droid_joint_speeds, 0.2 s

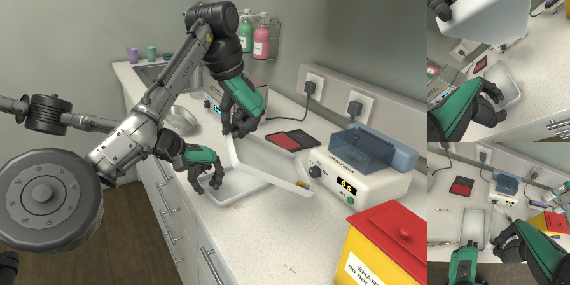R joints 81 10 -48 61 46 -100 61, 618 -54 211, -24 28 -93, 88 -35 -33, 0, tips 14 41 124, 23 51 126, 7 54 125, -10 43 56, -22 42 51. L joints 59 15 -65 84 14 -81 66, 591 7 32, 13 2 -99, -98 -14 -13, 21, tips 15 -28 124, 24 -65 125, 6 -64 126, -10 -41 66, -22 -39 59. Torso joints 317. Camera 370 -529 491, 35 79 -50, 91 -41 -1

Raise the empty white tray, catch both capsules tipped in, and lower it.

[0.46, -0.07, -0.19, -0.54, 0.67, -0.05, 0.33, 0.99, 0.004, -0.005, 0.000, 0.001, 0.006, 0.000, 0.003, -0.005, 0.000, 0.000, 0.000, 0.000, 0.000, 0.000, 0.000, -0.05, -0.01, -0.04, -0.05, -0.04, 0.07, 0.04, 0.87, 0.000, -0.007, 0.000, 0.000, 0.012, 0.000, 0.000, 0.016, 0.000, 0.000, 0.000, 0.000, 0.000, 0.000, 0.000, 0.009]
